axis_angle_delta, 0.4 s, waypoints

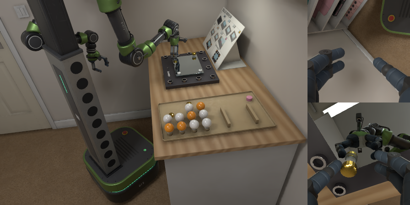R 548 -121 873, 0 0 -100, -84 -54 0, 52, tips 0 -36 146, 12 33 146, -12 33 146. L 164 220 842, 39 0 -92, -92 0 -39, 46, tips 0 32 145, 12 -31 147, -12 -30 147. Base. Camera -439 -1171 1594, 46 65 -61, 75 -65 -12

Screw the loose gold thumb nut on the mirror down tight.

right position: -3.8 -1.5 0.0; rotation: 0.87 -0.14 0.47 0.4; gripper: 4.9; thumb: 0.0 0.3 -0.1; index: 0.0 0.0 0.0; middle: 0.0 0.1 0.0
left position: 0.0 0.0 0.0; rotation: 0.93 -0.37 0.00 0.1; gripper: 4.6; thumb: 0.0 0.1 0.0; index: 0.0 0.0 0.0; middle: 0.0 0.0 0.0
base: 0.0 0.0 0.0
